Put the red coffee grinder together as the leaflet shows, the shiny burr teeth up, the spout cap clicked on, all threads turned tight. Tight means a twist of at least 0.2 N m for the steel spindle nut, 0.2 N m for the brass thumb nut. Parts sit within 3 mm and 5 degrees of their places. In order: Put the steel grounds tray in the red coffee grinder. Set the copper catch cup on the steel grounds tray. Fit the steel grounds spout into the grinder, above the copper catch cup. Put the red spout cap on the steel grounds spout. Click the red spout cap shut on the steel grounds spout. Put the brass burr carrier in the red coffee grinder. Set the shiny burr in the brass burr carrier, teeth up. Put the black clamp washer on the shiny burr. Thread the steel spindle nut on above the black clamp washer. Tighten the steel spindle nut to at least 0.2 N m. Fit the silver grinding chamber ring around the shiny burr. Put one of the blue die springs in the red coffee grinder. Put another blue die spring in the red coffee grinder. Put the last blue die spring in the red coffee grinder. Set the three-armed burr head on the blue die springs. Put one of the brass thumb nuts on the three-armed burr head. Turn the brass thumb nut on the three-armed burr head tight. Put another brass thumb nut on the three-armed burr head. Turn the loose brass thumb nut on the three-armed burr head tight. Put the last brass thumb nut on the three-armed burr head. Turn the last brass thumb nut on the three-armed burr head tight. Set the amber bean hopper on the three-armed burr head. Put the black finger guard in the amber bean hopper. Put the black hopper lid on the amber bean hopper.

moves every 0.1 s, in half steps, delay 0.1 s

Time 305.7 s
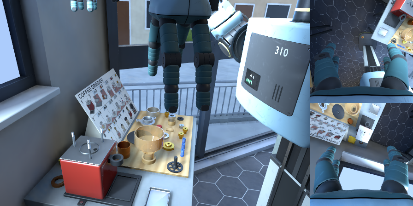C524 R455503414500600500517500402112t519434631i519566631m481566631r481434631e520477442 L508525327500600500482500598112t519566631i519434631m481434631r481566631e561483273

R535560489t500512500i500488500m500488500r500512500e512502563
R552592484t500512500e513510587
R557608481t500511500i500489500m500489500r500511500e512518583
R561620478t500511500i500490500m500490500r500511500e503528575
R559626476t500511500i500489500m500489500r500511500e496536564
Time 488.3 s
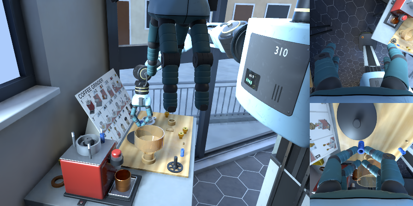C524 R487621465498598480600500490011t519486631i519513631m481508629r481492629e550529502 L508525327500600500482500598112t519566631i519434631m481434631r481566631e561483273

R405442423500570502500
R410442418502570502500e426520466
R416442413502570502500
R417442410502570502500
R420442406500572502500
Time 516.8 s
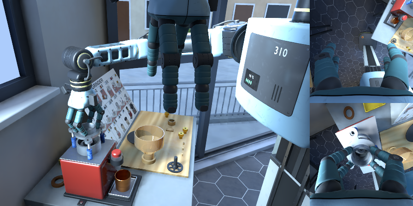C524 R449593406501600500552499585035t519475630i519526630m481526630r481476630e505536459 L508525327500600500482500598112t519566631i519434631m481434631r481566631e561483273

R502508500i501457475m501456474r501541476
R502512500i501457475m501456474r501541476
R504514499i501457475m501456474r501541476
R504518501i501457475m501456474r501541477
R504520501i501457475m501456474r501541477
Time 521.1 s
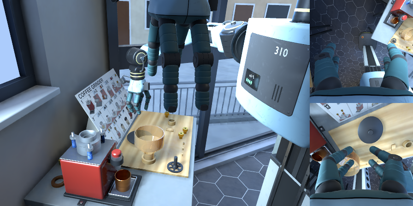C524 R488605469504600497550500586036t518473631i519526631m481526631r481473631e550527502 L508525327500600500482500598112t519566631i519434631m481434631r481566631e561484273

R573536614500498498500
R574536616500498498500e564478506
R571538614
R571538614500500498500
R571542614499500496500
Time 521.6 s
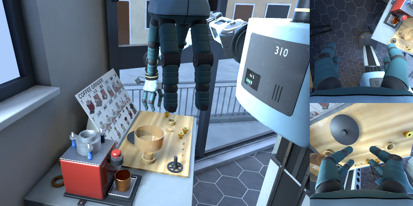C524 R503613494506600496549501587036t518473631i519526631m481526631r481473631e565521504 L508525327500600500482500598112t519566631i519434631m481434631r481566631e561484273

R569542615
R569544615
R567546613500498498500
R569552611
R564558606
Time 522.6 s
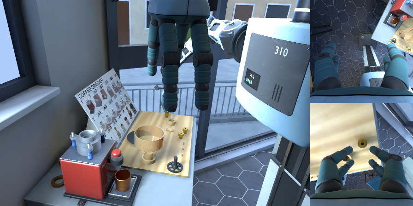C524 R526636534509599494549501587036t518473631i519526631m481526631r481473631e563525504 L508525327500600500482500598112t519566631i519434631m481434631r481566631e561484273

hold
hold
hold
hold
hold
hold
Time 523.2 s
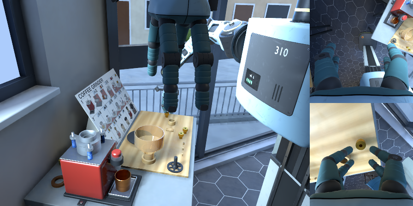C524 R526638535509599495549500587036t518473631i519526631m481526631r481473631e561526504 L508525327500600500482500598112t519566631i519434631m481434631r481566631e561484273

R501498496
hold
hold
hold
R502512498500498500500
R502526498
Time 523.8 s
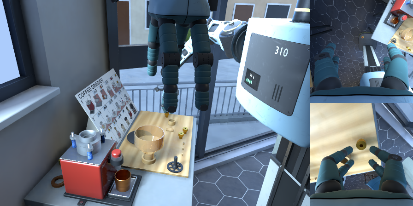C524 R526638535509599495549500587036t518473631i519526631m481526631r481473631e561526504 L508525327500600500482500598112t519566631i519434631m481434631r481566631e561484273

R502534498
R502534498
R502524498
R502512498502500500500
R502502498
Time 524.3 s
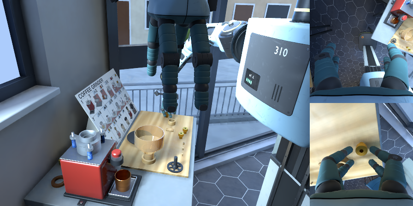C524 R526644535509599494548501588036t518473631i519526631m481526631r481473631e556530503 L508525327500600500482500598112t519566631i519434631m481434631r481566631e561484273

Rt500506500i500494500m500494500r500506500
Rt500503500i500498500m500498500r500502500
Rt500504499i500493498m500492498r500508498
Rt500505500i500495500m500495500r500505500
Rt500504500
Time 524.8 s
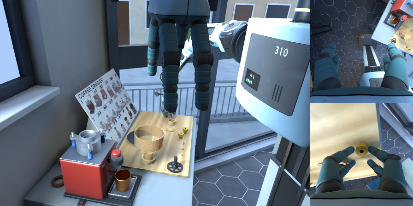C524 R526644534509599495548500588027t518478630i519521630m481521630r481479630e556530503 L508525327500600500482500598112t519566631i519434631m481434631r481566631e561484273

Rt500504501i500497501m500497501r500503501
Rt500499500i500501500m500496500r500504500
Rt500502499i500496499m500496499r500504499
Rt500506498i500490497m500492497r500508497
Rt500509497i500487495m500490495r500510495
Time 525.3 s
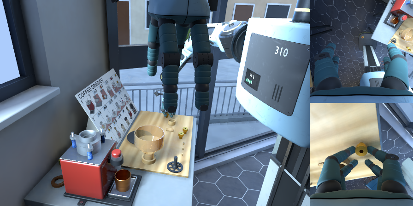C524 R526644534509599495548500588022t518481631i519519631m481515631r481484631e556530503 L508525327500600500482500598112t519566631i519434631m481434631r481566631e561484273

R502496498m500492496r500508496
R502488498t500509498i500487496m500494498r500506498
R502476498
R502470500t500509497
R502470500t500508497
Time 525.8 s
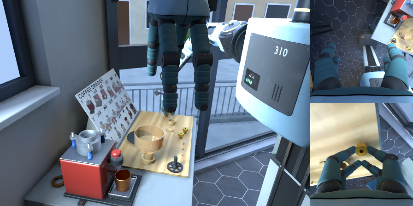C524 R526643534509599495548500588019t518483631i519518631m481507627r481493627e557529503 L508525327500600500482500598112t519566631i519434631m481434631r481566631e561484273

hold
hold
R502496498
hold
hold
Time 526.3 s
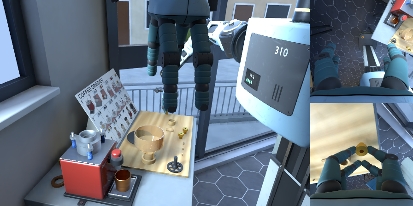C524 R526639535509599495548500588019t518483631i519518631m481507627r481493627e560527504 L508525327500600500482500598112t519566631i519434631m481434631r481566631e561484273

hold
R487482474
R470468449500498500500
R452456422500486500500
R443452405500470500500
R434452395500450500500
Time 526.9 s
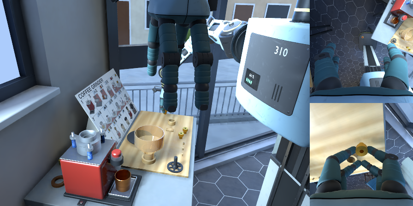C524 R522636528509599495546500589019t518483631i519518631m481507627r481493627e562525504 L508525327500600500482500598112t519566631i519434631m481434631r481566631e561484273

R432454391500434500500
R432456391500426500500
R434456391500422500500
R434454391498420500500
R434454391498420500500
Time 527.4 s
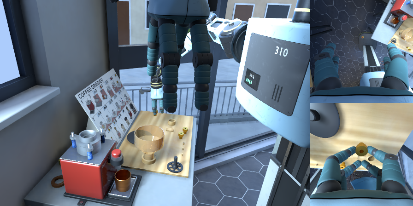C524 R508626505511599501503499600019t518483631i519518631m481507627r481493627e562523504 L508525327500600500482500598112t519566631i519434631m481434631r481566631e561483273

R434452393498422500500
R436452392500422500500
R436450392500422500500
R436450392500422502500i500486494
R436448392500422502500
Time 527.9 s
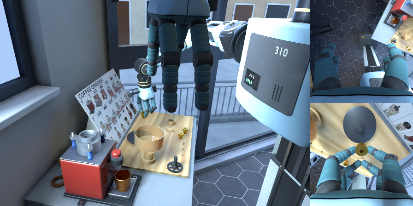C524 R495617485509599506452499588019t518483631i519518631m481507627r481493627e553527503 L508525327500600500482500598112t519566631i519434631m481434631r481566631e561483273

R436448392500422502500
R436446392500422500500e423520470
R436446394500422500500e420512465
R436446394500422500500
R436446394498422500500
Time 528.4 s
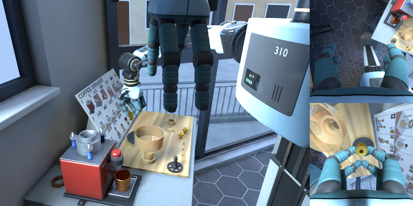C524 R481607462504599510412499547019t518483631i519518630m481507627r481493627e539531498 L508525327500600500482500598112t519566631i519434631m481434631r481566631e561483273

R436446394498422502500
R436446394498422502500
R438448394500422502500
R438450394500422502500
R441454399500426502500
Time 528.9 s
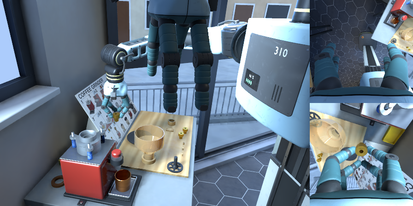C524 R466595438497599510401499486019t518483631i519518630m481507627r481493627e522532486 L508525327500600500482500598112t519566631i519434631m481434631r481566631e561484273

R447464408498432502500
R463488434498452500500
R478510461498472500500
R493518485
hold
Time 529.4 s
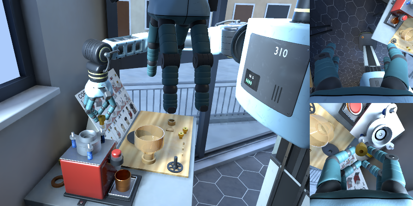C524 R456589421494600507416499445019t518483631i519518630m481507627r481493627e511532473 L508525327500600500482500598112t519566631i519434631m481434631r481566631e561484273

hold
R502500500500500502500
R502498500
hold
hold
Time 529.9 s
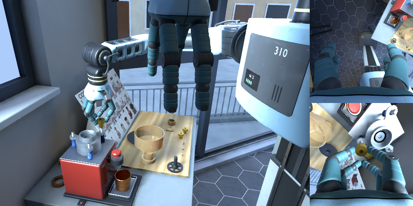C524 R455591420493599507417498444019t518483631i519518630m481507627r481493627e511533473 L508525327500600500482500598112t519566631i519434631m481434631r481566631e561484273

R502500502502500498500
R502506502504500497500
R502510500
R502516500
R502520500
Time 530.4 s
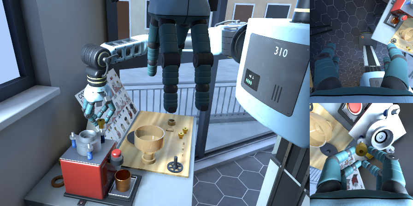C524 R455592420494599509417500444019t518483631i519518630m481507627r481493627e510533472 L508525327500600500482500598112t519566631i519434631m481434631r481566631e561484273

R502518500
hold
hold
Ri500487496
hold
hold
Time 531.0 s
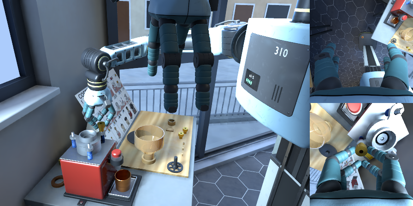C524 R455595420494599509417500444019t518482631i519518630m481507627r481493627e510534472 L508525327500600500482500598112t519566631i519434631m481434631r481566631e561484273

R509500502500548500500t500514494i500479491m500490495r500510495
R517498505500598500500t500521491i500469484m500481489r500519489
R523498504500636500500e497500494
R524498499500648500500t501521491i500468483m500481489r500519489
R524498495500650500500i500469484m500482489r500518489
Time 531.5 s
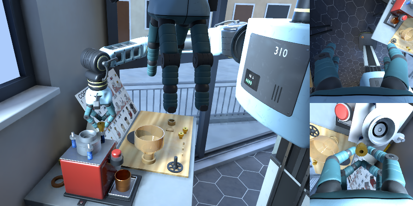C524 R457595421498599510401500484018t518483630i519517631m481505627r481495627e510535471 L508525327500600500482500598112t519566631i519434631m481434631r481566631e561484273

R523498491500650500500t500520492m500483490r500517490
R520498486500650500500t500519492i500470485
R517498482500652500500
R513498481500652500500t500518492i500471486m500485491r500515491
R508498480500652500500i500472487m500485492r500515492
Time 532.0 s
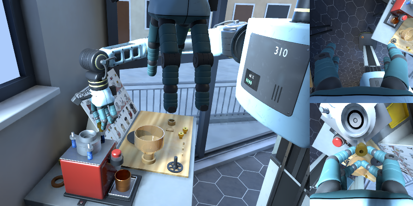C524 R462595419509599505450500587018t518483630i519517631m481505627r481495627e510536471 L508525327500600500482500598112t519566631i519434631m481434631r481566631e561483273

R504498479500650500500t500518493
R500498478500650500500m500486492r500514492
R494498481500650500500i500473487
R490498482500652500500
R487500486500652500500t501516493i500474488m500487493r500513493e503502504
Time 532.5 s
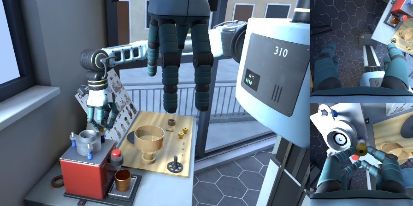C524 R462595414509599494555500584018t518483631i519517631m481505627r481494627e511538471 L508525327500600500482500598112t519566631i519434631m481434631r481566631e561483273

R484498489500652500500t501516494i500475489m500488494r500512494e503500504
R482498493500650500500t500515494i500476489m500489494r500511494e503500504
R482498500500650500500t500515494
R482498503500650500500
R483500507500652500500
